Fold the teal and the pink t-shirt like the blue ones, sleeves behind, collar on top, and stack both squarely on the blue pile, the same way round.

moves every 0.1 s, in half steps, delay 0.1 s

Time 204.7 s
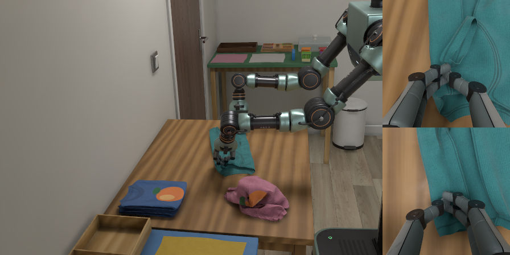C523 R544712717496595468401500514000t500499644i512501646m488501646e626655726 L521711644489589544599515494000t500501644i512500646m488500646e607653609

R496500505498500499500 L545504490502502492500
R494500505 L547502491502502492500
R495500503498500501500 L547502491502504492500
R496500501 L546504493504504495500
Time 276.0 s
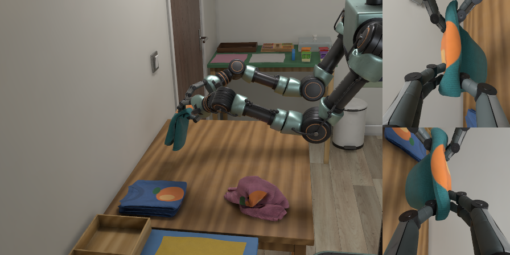C523 R489652666416539462454412510004t500487646i512508648m488509647e615649674 L484652640439539569546588490006t500516646i512493647m488492647e595649581

B500512500
B499524500
B500537500
R496498486502500499500 B500548500
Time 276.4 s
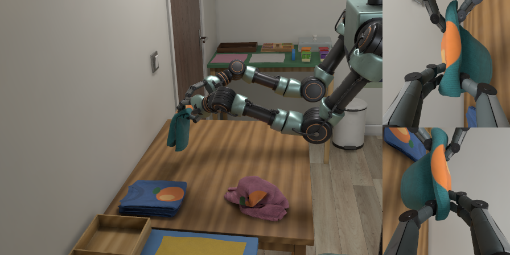C523 R489652659416539462454412511004t500487646i512508648m488509647e614649665 L483652633439540569546588490006t500516646i512493647m488492647e593649572

R496498486 B501556500
B500562500
B500566500
B500568500
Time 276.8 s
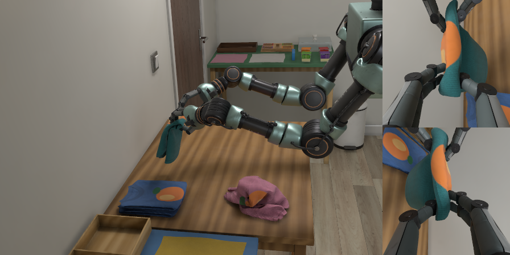C523 R483652633416540462454412510004t500487646i512508648m488509647e608649641 L477652607439539569546588490006t500516646i512493647m488492647e588649548

B500568500
B500564500
B500557500
B500550500
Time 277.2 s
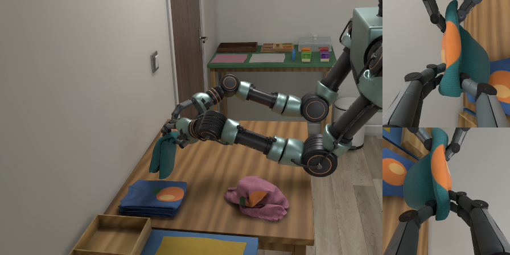C523 R477652606416540463454412510004t500487646i512508648m488509647e602649615 L471652580439539569546588491006t500516646i512493647m488492647e582649522

B500541500
B500530500
B500517500
hold
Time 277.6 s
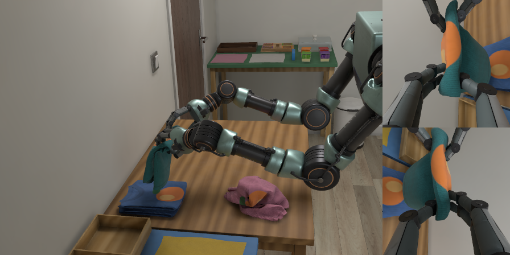C523 R474652594416540463454412510004t500487646i512508648m488509647e600649603 L468652568439539569546588491006t500516646i512493647m488492647e579649510

hold
hold
hold
hold
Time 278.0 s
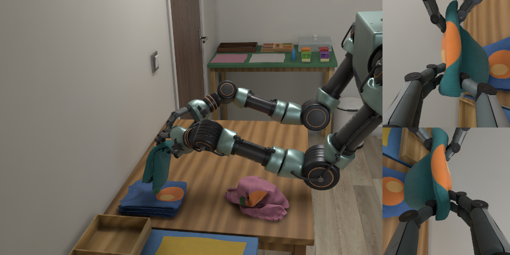C523 R474652595416539462454412510004t500487646i512508648m488509647e599649602 L468652569439539569546588490006t500516646i512493647m488492647e579649509

hold
hold
hold
hold
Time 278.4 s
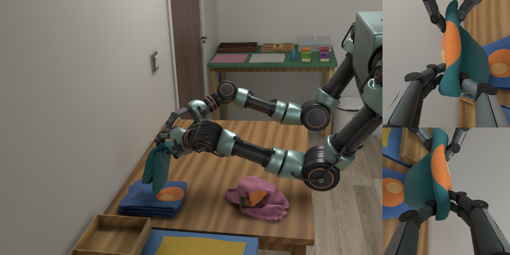C523 R474652594416540462454412510004t500487646i512508648m488509647e599649602 L468652568439539569546588490006t500516646i512493647m488492647e579649509

R495496503 L495496503
R489494503502502501500 L488494505499498502500
R479492506501504502500 L479490506
R472490508501504502500 L472488508499498504500
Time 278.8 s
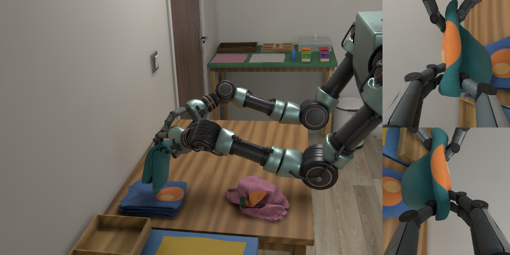C523 R472651595415539464455411510004t500487646i512508648m488509647e597648602 L466652569438539568545589490006t500516646i512493647m488492647e577648510

R467488511503504503500 L468486509499498504500
R466488510503504503500 L466488510499496504500
R466488510503504503500 L464488510499496504500
R466488510503504503500 L466488510499496504500
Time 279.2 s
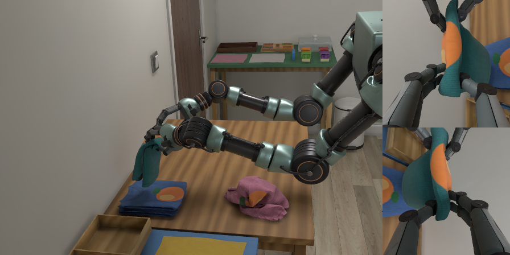C523 R464650597414538467457410510004t500487646i512508648m488509647e592644604 L458650571436538567543590490006t500516646i512493647m488492647e571644511

R465488512503506503500 L464488510499496504500
R463488512503506503500 L464488510499496504500
R464488510503506503500 L464488510498496506500
R466490510503504503500 L464490508498496506500
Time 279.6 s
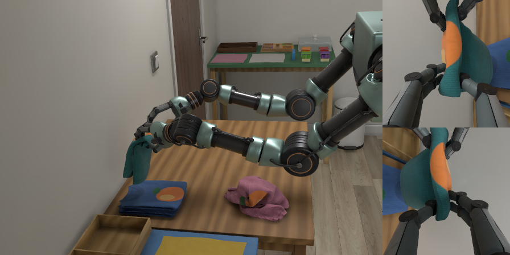C523 R456648599412537471459409509004t500487646i512508648m488509647e585638605 L450648573433537565541591491006t500516646i512493647m488492647e565638512

R466490510503504503500 L464490510499496504500
R463490512503504503500 L464488510499496504500
R464490510503506503500 L466490510499496504500
R466490510503506503500 L466490509499494504500
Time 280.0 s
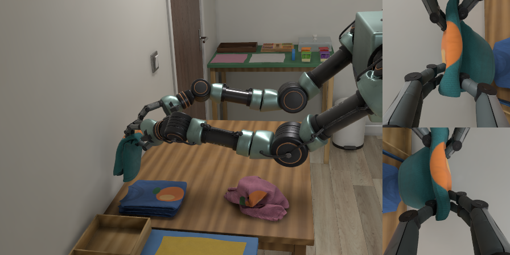C523 R447646602410536474461408509004t500487646i512508648m488509647e579631607 L441646575430535563539592491006t500516646i512493647m488492647e558630514

R468490509503504503500 L467490507499494504500
R472490508501504502500 L473492506499496504500
R479492506501504502500 L477494506
R486494504 L484494504499498502500
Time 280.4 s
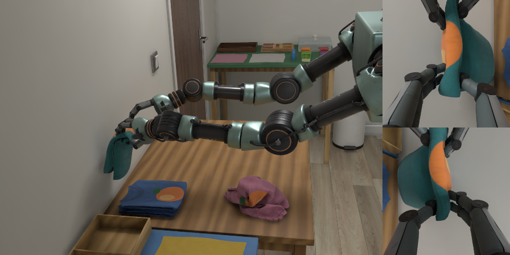C523 R440645603409534477463408509004t500487646i512508648m488509647e574623608 L434645577428534561537592492006t500516646i512493647m488492647e552621515

R493494502 L494492500
hold
hold
hold
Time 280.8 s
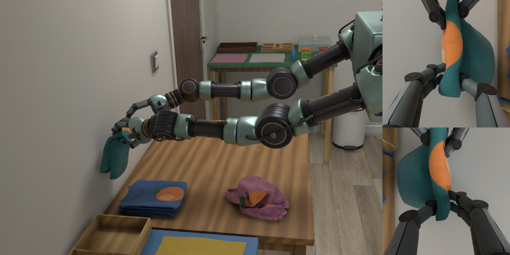C523 R439645604409534477463407509004t500487646i512508648m488509647e572621609 L433645578428534560537593492006t500516646i512493647m488492647e551619515

hold
R506502500 L505502497
R506514500e498512501 L505514497e496510501
R506530500e498530501 L505530497e496530499
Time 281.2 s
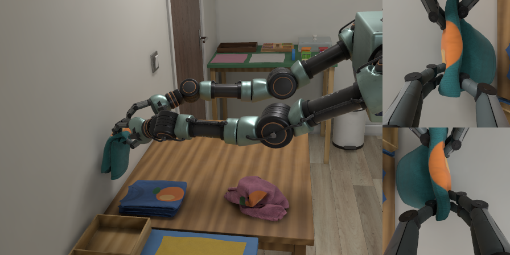C523 R439646604409534477463407509004t500487646i512508648m488509647e572622609 L433646578427534560537593492006t500516646i512493647m488492647e550620515

R504546499e496540501 L505546497e496540501
R502552499e495538503 L503552497e494538500
R504552499e495538503 L505552497e494536500
R506544500e498538501 L507544498e496538501
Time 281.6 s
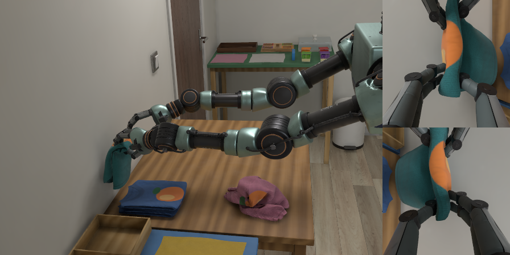C523 R439658603409534477463407509004t500487646i512508648m488509647e572631609 L433658577428534560537593492006t500516646i512493647m488492647e550629515

R506538500e498536501 L507536498e496536501
R506534500e496534501 L507534498e496534501
R504534499e496534501 L505536497e496534501
R504526499e498538501 L505526497e498538501
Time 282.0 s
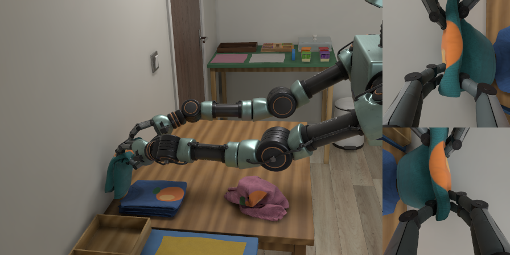C523 R439666604409534477463407509004t500487646i512508648m488509647e572640609 L433666577428534560537593492006t500516646i512493647m488492647e550638515

R504512499e498524501 L505512497e498524501
hold
R506494500
hold
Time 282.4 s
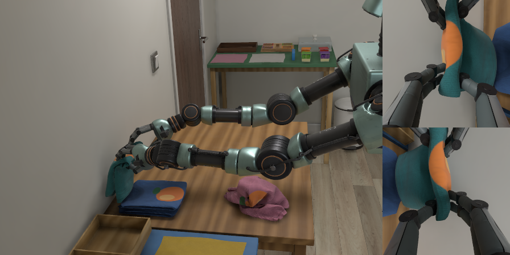C523 R439668603409534477463407509004t500487646i512508648m488509647e572644608 L433668577428534560537593492006t500516646i512493647m488492647e551642515

hold
hold
hold
hold
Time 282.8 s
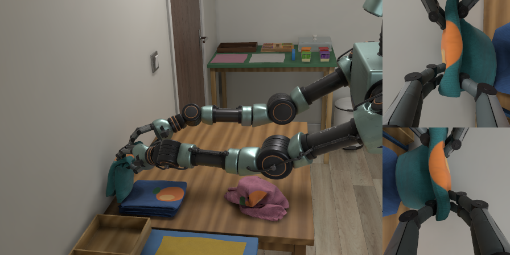C523 R439668604409534477463407509004t500487646i512508648m488509647e572644609 L433668577428534560537593492006t500516646i512493647m488492647e551642515

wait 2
R509500498 L509500497
R516504496 L514504494
R520510496501498502500 L521508492499502502500
R525512495 L523508492
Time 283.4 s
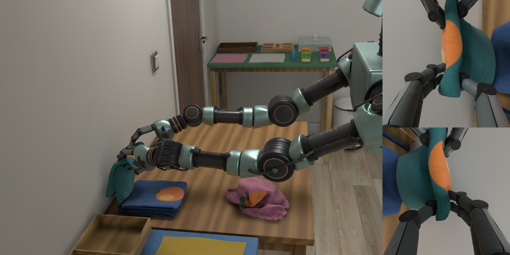C523 R441669603409534477464407508004t500487646i512508648m488509647e574647608 L435669577428534560536593492006t500516646i512493647m488492647e553646515

R528514496500498500500 L526514491500502500500
R530516492498496499500 L528516492501502498500
R529518494498496499500 L530518490501504498500
R529518494 L530516490
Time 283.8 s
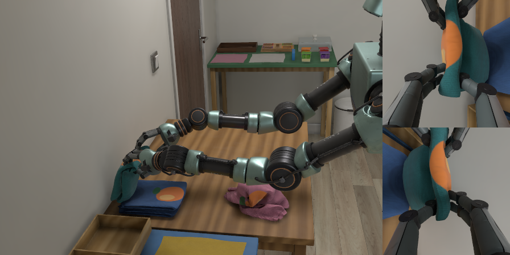C523 R446673602409534474463407508004t500487646i512508648m488509647e578654607 L440673576429534562537593491006t500516646i512493647m488492647e557652514

R529518494499498498500 L530518490501502498500
R530518492499496498500 L528518492501502498500
R529518494 L527518494502504501500
R528522496499496502500 L527520494502504501500
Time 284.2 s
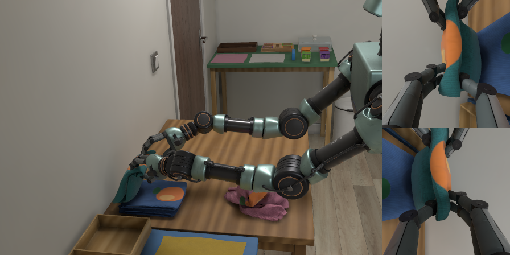C523 R451678601410535472462408508004t500487646i512508648m488509647e583659606 L445677574431534564538592491006t500516646i512493647m488492647e562658512

R527520494 L527520494
R525520495499498502500 L525520493502504501500
R525520493499496502500 L525522493
R525520495 L523520492501504502500
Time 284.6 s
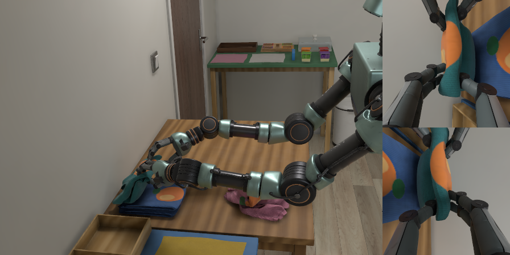C523 R456682600410533471463408508004t500487646i512508648m488509647e587663606 L450682573432533566537592492006t500516646i512493647m488492647e565662511

R524518497499496502500 L523518494
R522518496 L521518494
R518514497498498501500 L518514495502502501500
R511508497 L514510496
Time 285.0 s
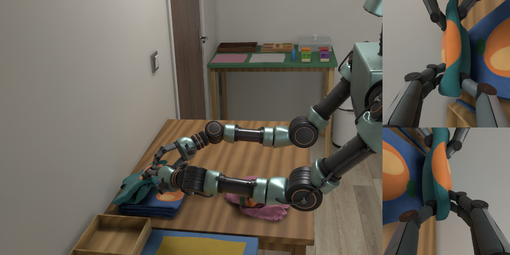C523 R460687599411532468463407508004t500487646i512508648m488509647e591667605 L454686572433532567536593492006t500516646i512493647m488492647e570666510

R507504498
hold
L502498499
hold
R504498501
R506500500 L507500498
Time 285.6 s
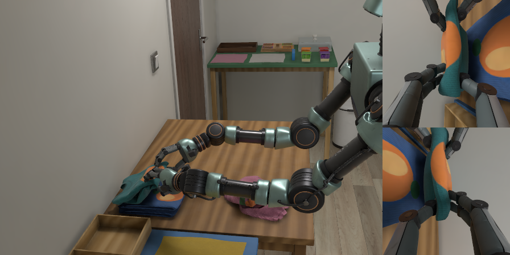C523 R461687599411532468464407509004t500487646i512508648m488509647e592667605 L455687572433532567536593492006t500516646i512493647m488492647e570667510

R511504499501498498500 L511504499499502498500
R515506498499498496500 L515506498499502496500
R517508499497498495500 L516506496499502496500
R519510499497498495500 L518512495500502494500
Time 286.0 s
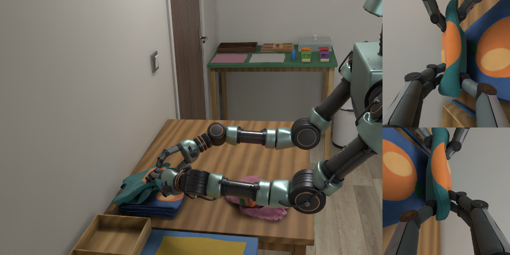C523 R463689598412534466461408509004t500487646i512508648m488509647e593669605 L457689572435534568539592491006t500516646i512493647m488492647e572668509

R521512500497498495500 L520512498500502494500
R521514498498498493500 L521514498500502494500
R520514498498498493500 L520514498500502494500
R520514498498498493500 L520516496498502493500
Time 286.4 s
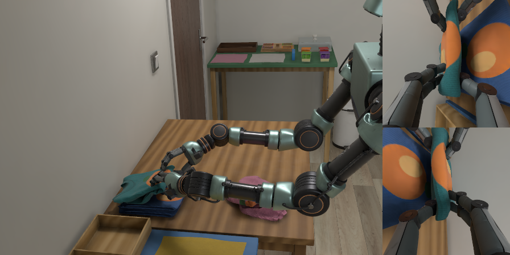C523 R467692598414537464457410510004t500487646i512508648m488509647e596670606 L461692572438537569543590490006t500516646i512494647m488492647e574670509

R520516498498498493500 L518516495498502493500
R520516498498498493500 L518516497498502491500
R520516498498498493500 L518516495498502491500
R518516497498498493500 L518516495498502491500
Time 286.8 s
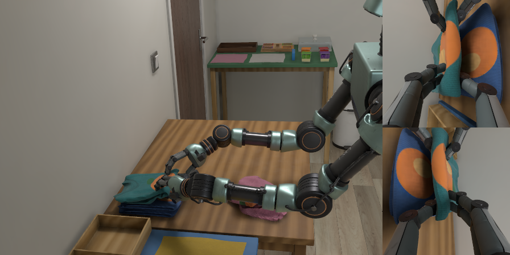C523 R470696598416541463453412511004t500487646i512508648m488509647e597671606 L464696571441541569547587489006t500516646i512494647m488492647e575670508

R516518496498500491500 L518516497498500491500
R515516498498500491500 L516516496500500492500
R513514498498498493500 L514514496500502494500
R511510497497498495500 L512512495499502496500
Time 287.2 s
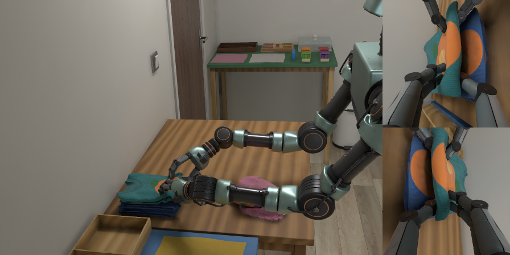C523 R473700597419545462447416511004t500487646i512508648m488509647e599672606 L467700570444545569552584488006t500516646i512494647m488492647e577672508

R509510498497500495500 L509514497497502495500
L507512498
hold
hold
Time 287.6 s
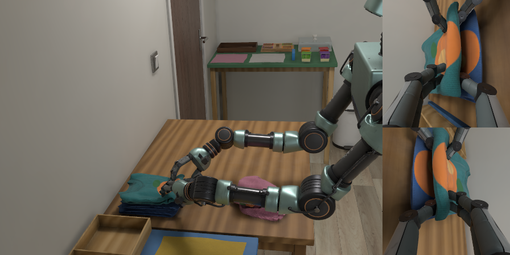C523 R474702597420546461446417512004t500487646i512508648m488509647e599672606 L468701570445547569554583487006t500516646i512494647m488492647e577672508

hold
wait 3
R500496500t500526486i500479489m500481491 L502500499501500498500t500475488i500519490
R500492500501500498500t500517491i500488493m500489494 L500496500t500482492i500511494m500511494
R500490500499500496500t500501496i500504497m500503498 L500492500499500498500t500497497i500495498m500496498
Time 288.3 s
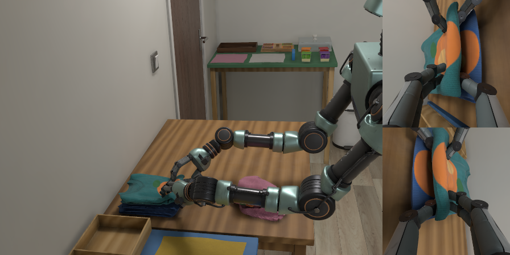C523 R474702597420546461446417512004t500487646i512508648m488509647e599672606 L468701570446547569555583487006t500516646i512494647m488492647e576671508

R500488500t500490499i500515499m500514500 L500490500499500498500t500507499i500484499m500485499
R500488500499500498500t500488500i500516500m500515501 L500488500t500509500i500483500m500484500
R500488500499500498500t500487500i500515500m500514500 L498488499501500498500t500510501i500484500m500485500
R498488499t500492500i500507500m500506500 L498490499t500508501i500493500m500494500
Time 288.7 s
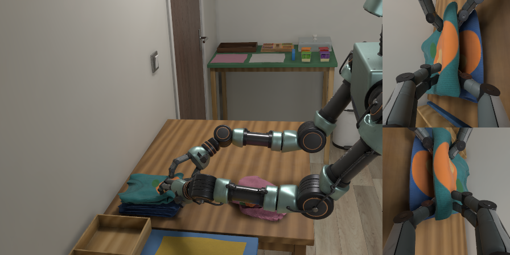C523 R474700597422548461444419513026t500478645i512521647m488521647e598672606 L467700570446548569556582487025t500522645i512479647m488479646e576671508

R498490499501500498500i500501500m500501500 L498490499499500498500t500506501i500499500m500499500
R498492499501500498500 L500492500499500498500
R498490499 L499490502t500503500
R498490501499500498500t500501500 L498490501501500498500
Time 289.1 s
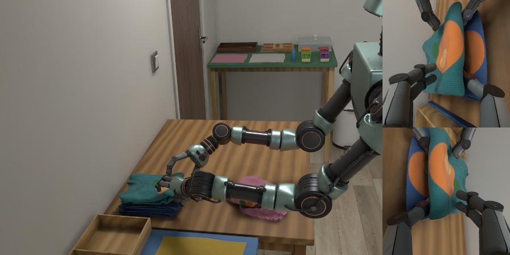C523 R473699597422549461442419513035t500472645i512524646m488524647e597671606 L467698570447550569558581486035t500528646i512475647m488476646e575670508

R498490501t500503500 L498490501t500499500
Lt500497500
Lt500496500
hold
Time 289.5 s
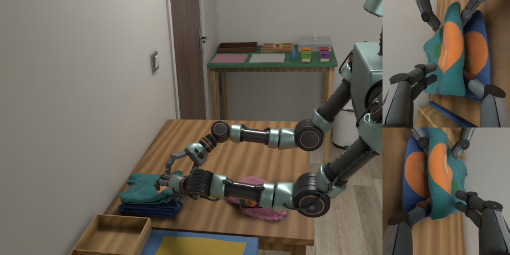C523 R472697597423550461441420513032t500475645i512524647m488524647e596670607 L466697571448550569558580486033t500526646i512476647m488476646e574670508

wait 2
R507498498 L507498498
R511498497 L511498497
R518496495500498500500 L516498494
R522496496 L521498494
